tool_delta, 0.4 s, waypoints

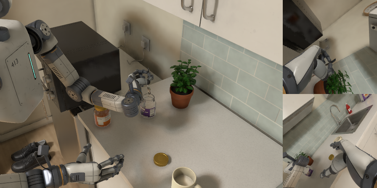R -117 665 584, 42 21 89, 90 1 -43, 96, tips 15 -12 123, 21 106 124, 4 107 125, -12 107 122, -28 105 102. L 35 626 994, 75 -5 66, 66 -4 -75, 0, tips 18 -36 107, 19 -54 108, 6 -45 64, -10 -42 57, -22 -42 52. Camera 857, 0 60 80, 100 0 0

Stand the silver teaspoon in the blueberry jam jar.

R500500500t500499501i500501499m500500500l500500500 L443497501500496506500t500497498i500504497m500500500r500500500l501501501
